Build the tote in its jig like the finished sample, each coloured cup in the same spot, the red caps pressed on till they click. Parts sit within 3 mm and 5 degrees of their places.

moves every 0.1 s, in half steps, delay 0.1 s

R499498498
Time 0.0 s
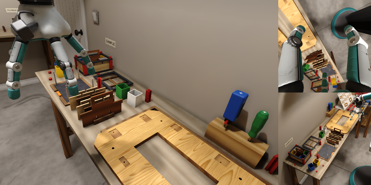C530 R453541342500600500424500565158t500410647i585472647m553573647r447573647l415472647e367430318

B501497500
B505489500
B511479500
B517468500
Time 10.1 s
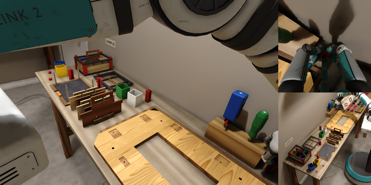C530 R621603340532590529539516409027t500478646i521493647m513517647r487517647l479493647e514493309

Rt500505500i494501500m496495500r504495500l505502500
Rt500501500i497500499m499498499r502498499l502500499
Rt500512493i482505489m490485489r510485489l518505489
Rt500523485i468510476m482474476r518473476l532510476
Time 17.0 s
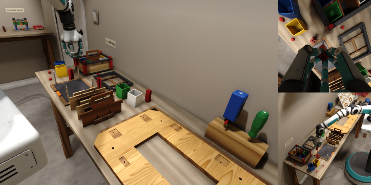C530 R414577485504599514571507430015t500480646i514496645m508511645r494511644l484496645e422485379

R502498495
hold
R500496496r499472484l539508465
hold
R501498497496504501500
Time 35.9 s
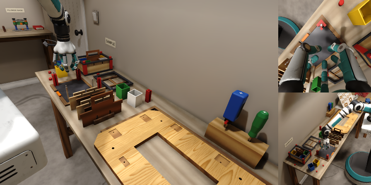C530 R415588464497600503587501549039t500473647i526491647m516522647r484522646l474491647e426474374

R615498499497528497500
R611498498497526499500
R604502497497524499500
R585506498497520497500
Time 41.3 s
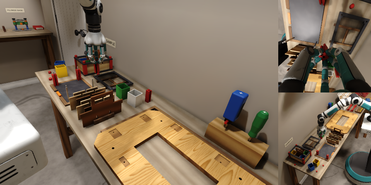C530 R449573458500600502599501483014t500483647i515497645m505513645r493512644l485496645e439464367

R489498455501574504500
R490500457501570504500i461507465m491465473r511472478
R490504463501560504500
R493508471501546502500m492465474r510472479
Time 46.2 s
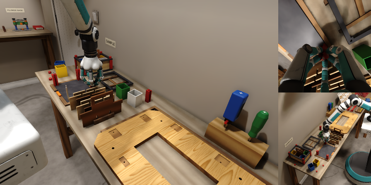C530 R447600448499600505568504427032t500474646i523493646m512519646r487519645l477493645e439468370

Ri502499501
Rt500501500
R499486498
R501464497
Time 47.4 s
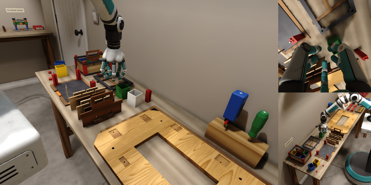C530 R478588444498600503569503428039t500472646i526491647m516522646r484522647l474492646e453464364

R630498480499498496500
R630500480499498496500
R615504482497498499500
R592510484
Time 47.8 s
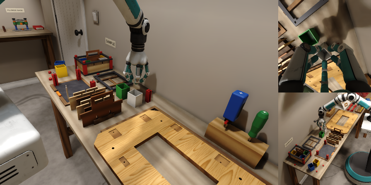C530 R510588440499600501571501429039t500473646i526491647m516522646r484522647l474492646e469473363

R560512490499498498500
R531510492
R511506496
R503504497
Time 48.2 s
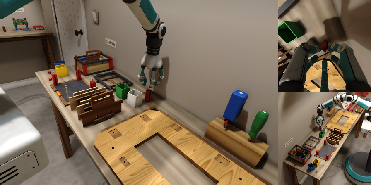C530 R521591438500600500571500430039t500473646i526491647m516522646r484522647l474492646e473478363

R501500497
hold
hold
R500516496500502500500
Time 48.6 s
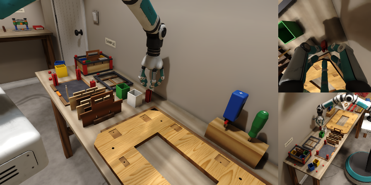C530 R521591438500600500571500430039t500473646i526491647m516522646r484522647l474492646e473478363

R500532496500504500500
R500542496
R499540498
R499532498
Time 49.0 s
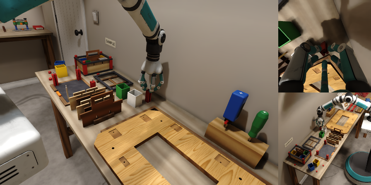C530 R521600438500600500570500429039t500473646i526491647m516522646r484522647l474492646e474483365

R499520498
hold
R500502496
hold
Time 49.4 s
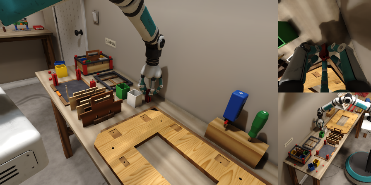C530 R521603438500600500570500429039t500473646i526491647m516522646r484522647l474491646e475484366

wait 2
R499498498
Rt500503500i496501500m498497500r502497500l503501500
Rt500504500i495502500m497496500r503496500l504501500
Rt500504500i495502500r503496500l504501500
Rt500504500i495502500m497496500r503496500l504501500
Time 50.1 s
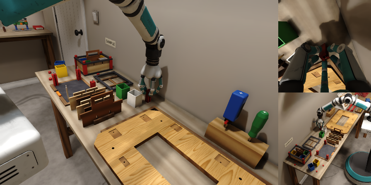C530 R521603438500600500570500429033t500476646i523492647m514520647r486520647l477492646e475484366

Rt500504500i495502500m497496500r503496500l504502500
Rt500504500i494502500m497496500r503495500l504502500
Rt500504500i494502500m497496500r504495500l504502500
Rt500499500i494502499m497496500r501499499l505501500
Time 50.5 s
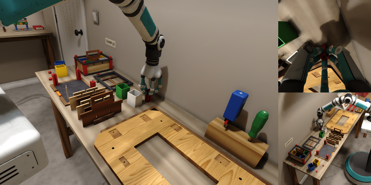C530 R521603438500600500570500429023t500480647i517494647m511516647r489516647l481494647e475484366

Rt500501499i497501498m499498499r502497498l502500499
Rt500513493i482506488m490485489r511484489l517505490
Rt500525485i469510475m482474477r519473477l531510477
Rt500525484i469508476m483475478r517474477l531510476
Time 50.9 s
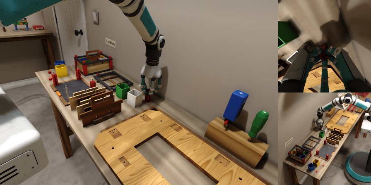C530 R521603438500600500570500429017t500480646i515497646m508513645r493513645l483494646e475484366

Rt500523486i472507480m489479483r512477482l528509479
Ri472506481m490479484l528508480
R500486496m490478484r511477483
R500468496m491478484
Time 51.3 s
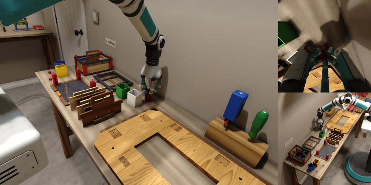C530 R521603438500600500570500429015t500481646i514497646m506513644r494512645l483495646e475484365

R501458497
R499466498i472505480r510476483
R499478498
Rt500523485m492478485r509476483l528508479
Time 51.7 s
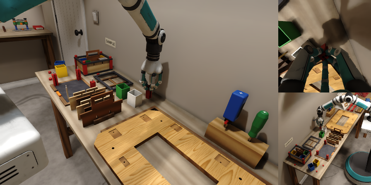C530 R521596438500600500570500429015t500481646i514497646m506512644r493512645l483495646e474480364

hold
hold
hold
R501476497t500524485m493478486r508476484l529508479
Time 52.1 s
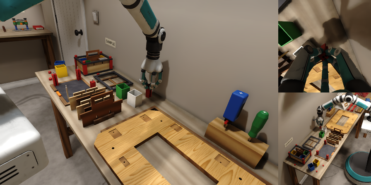C530 R521595438500600500570500429015t500481646i514497646m506512644r493512645l483495646e474480364

R499450496
R494418496502498499500
R483402496500494500500t500525484i471504480m494478486r507476484l529508478
R452416493498480501500
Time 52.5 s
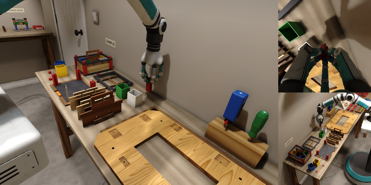C530 R520580438500600500571500430015t500481646i514497646m506512645r493512645l483495646e471471360

R416448487498464501500t500526482i470505477m494476484r507474482l531509475
R396476486499456503500t500525483i471504479m495478486r506476484l529508477
R394492485499454503500r505476485
R394498487499454503500m496478487
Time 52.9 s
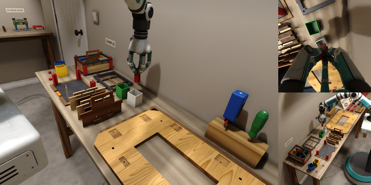C530 R499574435499600499589500454015t500481646i514496646m507512645r493512645l484495645e460460357

R394498485499454503500t500526483
R392498486499454503500l530509477
R392498486499454503500r504475485
R392498486499454503500m497478487
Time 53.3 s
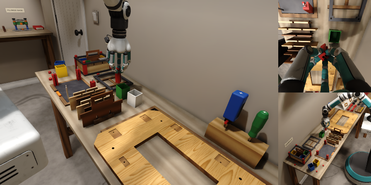C530 R476574433499600498599501487015t500481646i514496646m507512645r493512645l484495645e450453354

R394498485499454503500t500528481i469505477m496477486r505474484l532509475
R394498485500454504500t500526482i471504479m497478488r503475486l530508477
R394498485500454504500t500526483m498478488
R394496487500454504500
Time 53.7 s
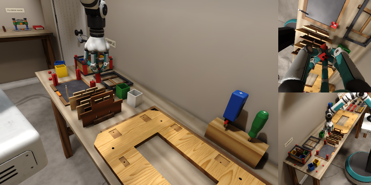C530 R453574430498600497598503522016t500481646i514496646m507512645r493512645l484495645e440449352

R394498485500454504500t500527482r503475486
R394498487501454504500t500528480i469504477m497477486r504474484l532509474
R398500485501456502500t500526482i471503479m498478488r502475486l531509476
R414504488499464503500t500526483
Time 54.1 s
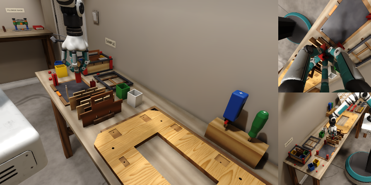C530 R430574428498600496585504553016t500481646i514496646m507512645r493512645l484495645e431447350

R434508491500472504500m499478488
R461510493500482504500t500527481i469504477m498477487r503474484l532509474
R483510494501492502500t500526482i470503479m499479489r501475486l531508476
Rt500526483
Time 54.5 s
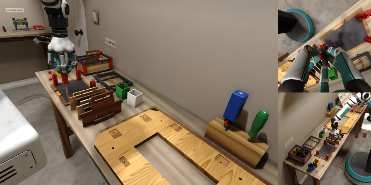C530 R420576427496600495576506565016t500481646i514496646m507512645r493512645l484495645e427448351

Rm500479489
R501498497
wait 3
R501500497502500499500t500526482i470502479r501476487
R501504497504500499500
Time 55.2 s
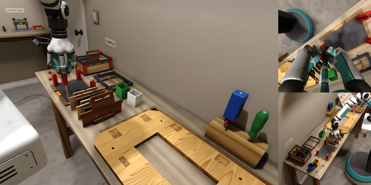C530 R420577427496600496576505565016t500481646i514496646m508512645r493512645l484495645e427448351

R499508498504500499500
R499508498m501479490
R500508496
R500508496
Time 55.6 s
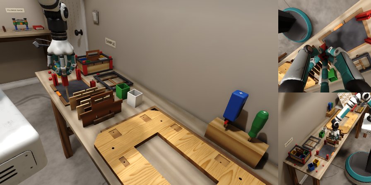C530 R420579427497600497576504565016t500481646i514496646m508512645r493512645l484495645e427449352

R501508497
R501508497
R501508497
R500510496t500527482m501479490r500477488
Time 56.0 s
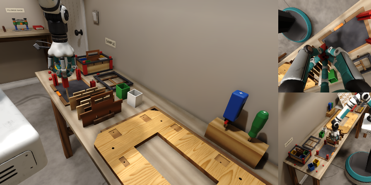C530 R420581427497600498576504565016t500481646i514496646m508512645r493512645l484495645e427450353

hold
R499502498l532507475
hold
hold
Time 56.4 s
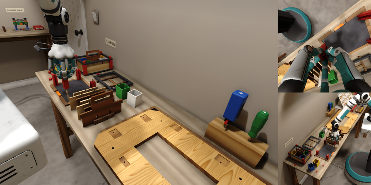C530 R420582427497600498576504565016t500481646i514496646m508512645r493512645l484495645e427450354

Ri469501478
R500510496
R500532496
R501556497
R501572497
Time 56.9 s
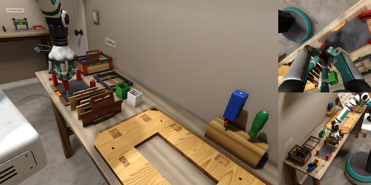C530 R420587427497600498576504565016t500481646i514496646m508512645r493512645l484495645e427453357

R501566497
R501544497t500529479i466502474m499477487r502474485l535508471
R500522496t500531477i463504471m496474484r505472482l538509467
Rt500526483i469501478m501480490r500477488l533507474
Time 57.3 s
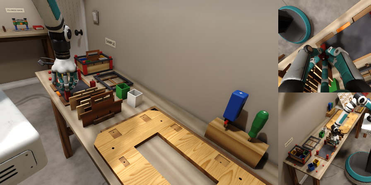C530 R421600427497600497576504565016t500481646i514496646m508512645r493512645l484495645e426459363

Rt500525483i470500480m502481491r499478489l532506475
R499498498i469501479
Rt500527481i469501478
Rt500515492i484502491m498492496r502490495l518504489
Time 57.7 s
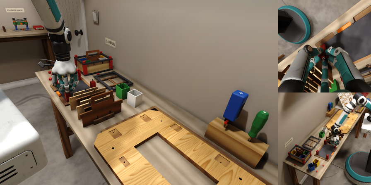C530 R420600427497600498576504565017t500480646i515496646m508513645r493513646l483495645e426459363

Rt500501500i499500500m499500500r501500500l500501500
Rt500499500i500499500m501500500r499500500l499500500
Ri500499500m501500500r499500500
Rt500500499i500499499l500500499
Rt500500499m501500499r498500499l500500499
Rt500496499i504498499m504504499r496504499l496498499
Rt500494500i509497499m507507500r492507500l495497500
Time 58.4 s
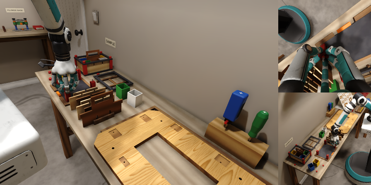C530 R420600427497600498576504565023t500477646i517495646m509515645r491515645l480494645e426459363

Rt500496500i508497500m506506501l495498501
Rt500499500r496504501l497499501
R501488497t500502500i501499501m501501501r499501501l499500501
R501472497
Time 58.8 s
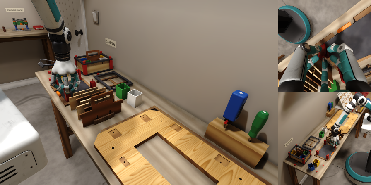C530 R420600427497600497576504565036t500473646i525492646m515520646r485521646l476492646e426459363

R500458496502500499500
R499452496503500497500
R499460498503500497500
R499478498503500497500
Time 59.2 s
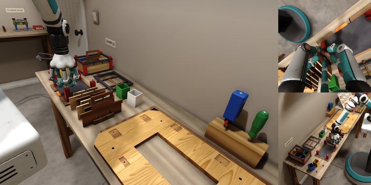C530 R420591427499600499576502565034t500475646i524492647m515520646r485521646l476492647e426454358

R501492497
hold
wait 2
Rt500497502i505499502m502503502r498503502l495498502
Rt500481506i523493506m511515505r489515505l477492506
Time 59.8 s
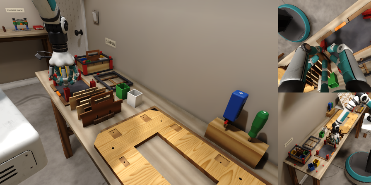C530 R421590427499600500576500565035t500475646i524492647m515520646r485521647l476492647e426453357

Rt500461506i559481500m524533505r476533505l441481500
Rt500449500i576475485m531543500r469543500l424476485
Rt500457495i562480478m527538495r473537495l439480478
Rt500473494l467489481
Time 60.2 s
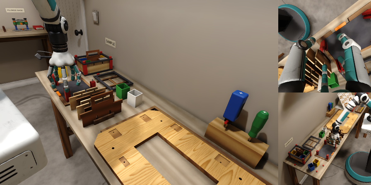C530 R420590427499600500576500565126t500428652i590471645m542557652r459557652l409471645e426453357

Rt500487496i513496490l488496490
Rt500495498l493498494
Rt500499499i503499497l496499497
R499486498t500508500m498498500r501498500l496499496
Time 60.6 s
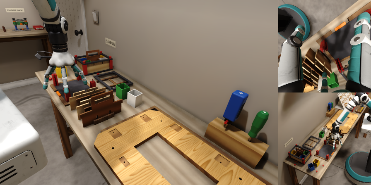C530 R421590427499600500576500565158t500409646i610464632m552573647r448572647l390464632e426453357

R499466496t500511500m496494500r504495500
R505442492502502499500t500512500m495492500r505493500
R513420484500506500500t500509500m495492499r506492499
R532422466500512500500t500507500m494492499r506492499
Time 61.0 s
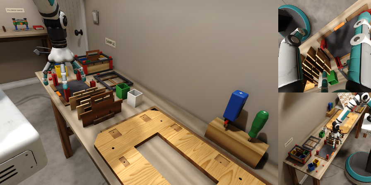C530 R421582427500600501577500564144t500422647i610464631m547565647r453566647l388464629e427447350

R557446442500522500500t500505500m494492500r506492500
R576474424499528498500t500504500m494492500r506492500
R583490419497532499500t500505500m494491500r506491500
R583498419498532501500t500506500m493491500r507491500
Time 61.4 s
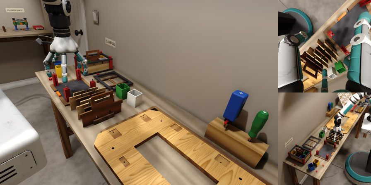C530 R434572414500600501586500550122t500429647i610464631m540555647r460555647l387464629e432439338

R582498417500532500500t500508500m493491500r507491500
R582498417499532498500t500508500m493491500r507491500
R584498417499532498500t500508500m493491500r507490500
R583498419499532498500t500508500m493490500r507490500
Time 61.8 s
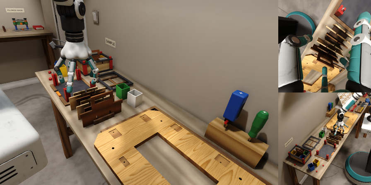C530 R452572397500600500596500528098t500438647i610464631m532544647r468544647l387464629e437435327

R582498417499532498500t500508500m493490500r507490500
R582500417499530498500t500508500m493490500r507491500
R582500417500530500500t500509500m493491500r506491500
R583498419498532501500t500510500m493491500r506491500
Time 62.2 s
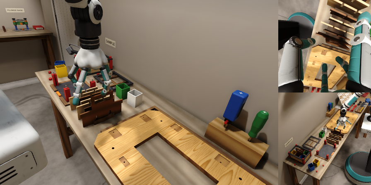C530 R469572380500600501600500505072t500449647i611464631m524533647r477533647l387464629e441432318

R584498418497532499500t500511500m493491500r507490500
R584498418499532498500t500511500m493490500r507490500
R584498418499532498500t500511500m493490500r507490500
R584498418499532498500t500511500m493490500r507490500
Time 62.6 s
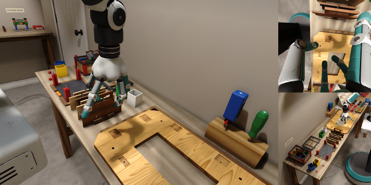C530 R487572362499600501598501481045t500462647i611464631m515522647r484522647l387464629e444432312

R584500418499530498500t500511499m496495499r504495499
R584500418497530499500t500511499m496495499r504495499
R584498418497532499500t500511500m497496500r503496500
R584498418499532498500t500511500r502497500
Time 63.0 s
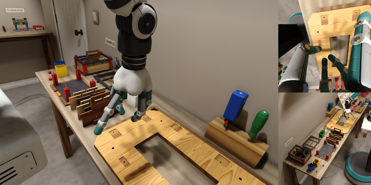C530 R504572345499600500591501459022t500477646i611464631m510514647r490514647l387464629e450432309

R584498418499532498500t500503499m497496498r503496498l501500501
R584500418497530499500t500511493i499500500m493489493r508489493l504501504
R584500418497530499500t500502500i502499498m501500500r500499500l500499500
R580500424497530499500t500503499i502499498m498498499r502498499l501500501
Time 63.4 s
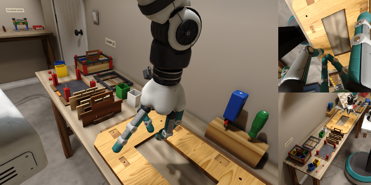C530 R522572328499600501579501439004t500488643i609465633m507507644r494507644l389464631e459434305

R572500432499528498500t500508496i500500499m493494495r506494495l502501502
R557498446499522498500t500515490i496501504m490488490r510489490l506502505
R537498462497514499500t500510494i494502505m493492493r507492493l506502505
R520498480497508499500t500491506i506498495m502507504r498507504l496499496
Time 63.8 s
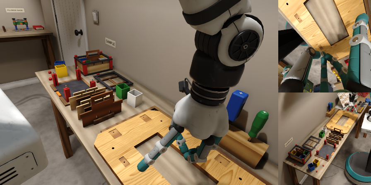C530 R536572315500600501566501425000t500494641i606465635m506504643r494504643l392465634e466437303

R508498493t500491505m502506503r498506503l494498495
Rt500494504i504499496m500504502r500504502l498500498
Ri503499497m501503501r499503501l498499498
Rt500500501i504499496
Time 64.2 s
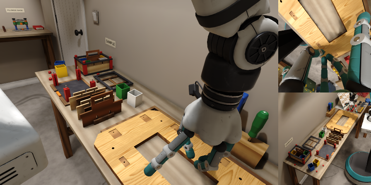C530 R538572313500600500564500423010t500486646i609464633m508510646r492510646l389464631e467437302

Ri504499496
Ri504499496l499500499
R496500501
hold
hold
